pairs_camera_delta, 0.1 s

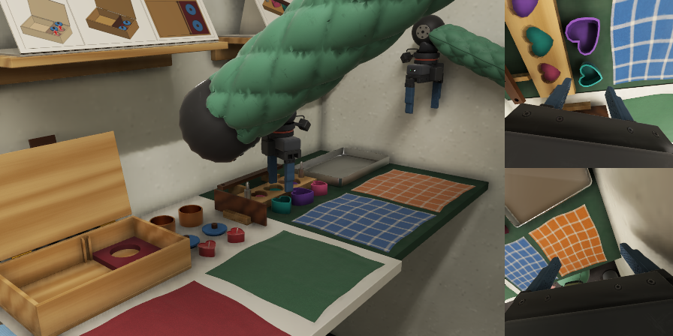R 487 -177 1416, 2 96 29, 80 -19 57, 110. L 69 36 1221, 2 96 29, 48 25 -84, 64. Camera 475, -2 -95 -30

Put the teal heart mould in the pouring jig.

R: position x=+0 y=+0 z=+0 rotation rx=+0.1 ry=+0.0 rz=+0.0 | L: position x=+3 y=+3 z=+1 rotation rx=+0.4 ry=-1.9 rz=-0.6
